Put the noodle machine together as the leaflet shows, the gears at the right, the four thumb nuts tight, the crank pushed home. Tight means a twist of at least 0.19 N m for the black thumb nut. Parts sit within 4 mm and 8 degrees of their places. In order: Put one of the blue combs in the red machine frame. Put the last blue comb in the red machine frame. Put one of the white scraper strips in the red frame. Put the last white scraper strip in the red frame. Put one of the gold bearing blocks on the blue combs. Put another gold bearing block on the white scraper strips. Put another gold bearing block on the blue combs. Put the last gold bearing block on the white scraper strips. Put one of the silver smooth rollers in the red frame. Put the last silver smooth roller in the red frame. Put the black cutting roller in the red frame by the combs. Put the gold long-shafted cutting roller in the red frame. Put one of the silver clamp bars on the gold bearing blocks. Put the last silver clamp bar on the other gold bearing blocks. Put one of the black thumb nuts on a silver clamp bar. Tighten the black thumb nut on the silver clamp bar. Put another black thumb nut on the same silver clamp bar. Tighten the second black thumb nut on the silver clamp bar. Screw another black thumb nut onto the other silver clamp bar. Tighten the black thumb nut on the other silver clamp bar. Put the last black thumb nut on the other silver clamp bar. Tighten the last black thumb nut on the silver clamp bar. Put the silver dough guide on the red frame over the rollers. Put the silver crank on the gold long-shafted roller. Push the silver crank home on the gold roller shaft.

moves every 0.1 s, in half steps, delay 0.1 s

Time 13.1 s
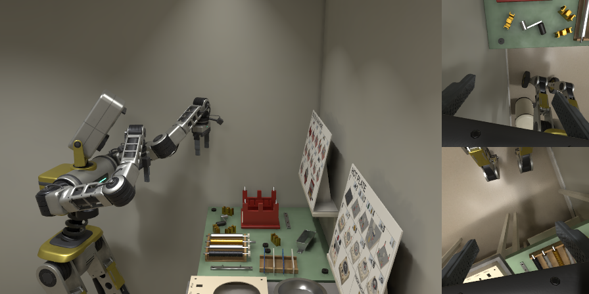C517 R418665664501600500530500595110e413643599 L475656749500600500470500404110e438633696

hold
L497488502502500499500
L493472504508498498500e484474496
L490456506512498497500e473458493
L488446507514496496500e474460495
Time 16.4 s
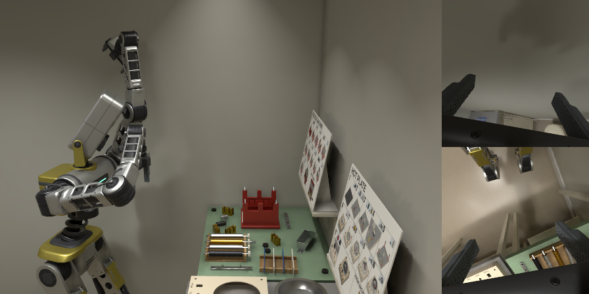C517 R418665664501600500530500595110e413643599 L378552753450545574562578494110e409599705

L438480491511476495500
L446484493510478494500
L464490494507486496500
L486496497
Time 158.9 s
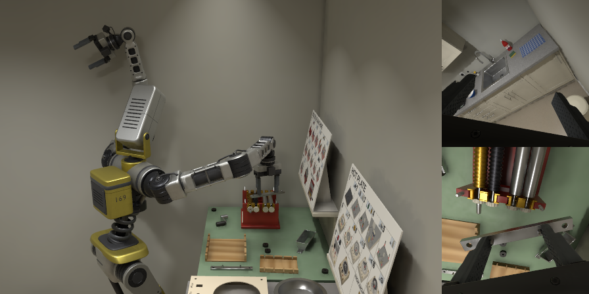C517 R546692711503600492596500529073e514638651 L350547738410542489527575561110e407596750

R477520528500540500500
R486518515500524500500
R492512507500510500500
hold
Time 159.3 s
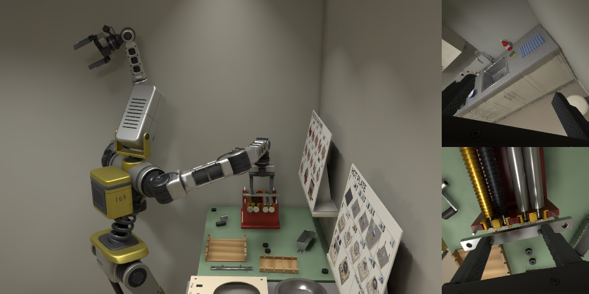C517 R541696718500600491600500497073e514638656 L350547738410542489527575561110e408596750

hold
hold
R500500500
R500502500
R502506499
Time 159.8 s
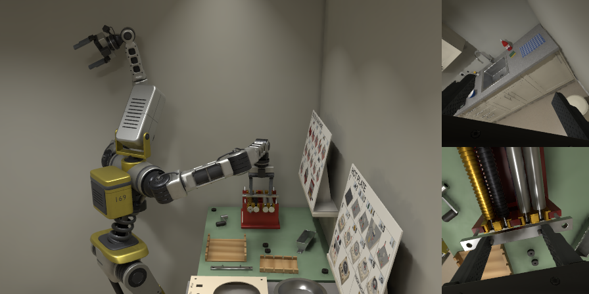C517 R541697718500600491600500496073e514639656 L350547738410542489527575561110e408596750

R502508499
R500510500
R500510500
R500510500
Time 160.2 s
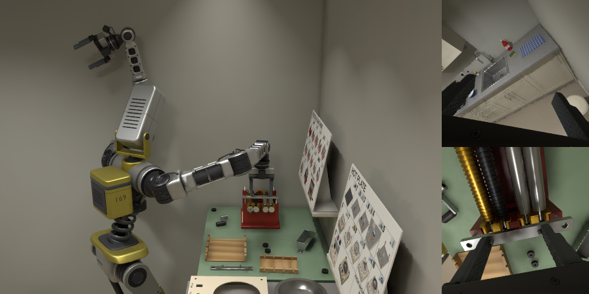C517 R541699718500600491600500496073e514639656 L350547738410542489527575561110e408596750

R500508500
R500508500
R500510500
R500510500
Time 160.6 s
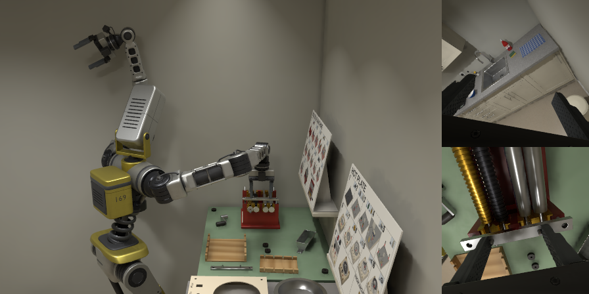C517 R541701718500600491600500496073e514640656 L350547738410542489527575561110e408596750

R500510500
R500510500
R499510498
R500508500
